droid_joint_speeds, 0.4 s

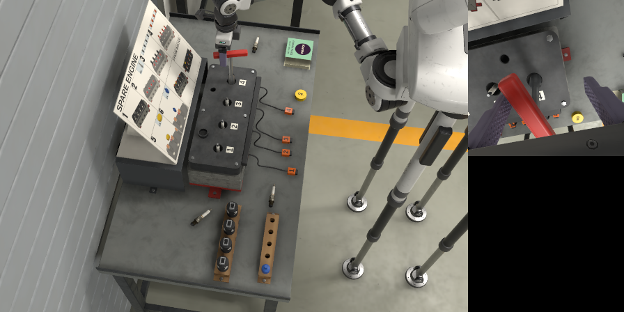R joints 64 104 -80 95 105 -98 34, 742 -128 277, 1 0 -100, 0 -100 0, 89. Torso joints 643. Base. Camera 530 1017 1681, 8 -48 -87, -99 -16 0

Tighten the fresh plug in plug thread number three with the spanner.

[0.03, 0.03, 0.03, 0.23, 0.05, 0.04, 0.20, 0.82, 0.001, 0.000, 0.000, 0.000]
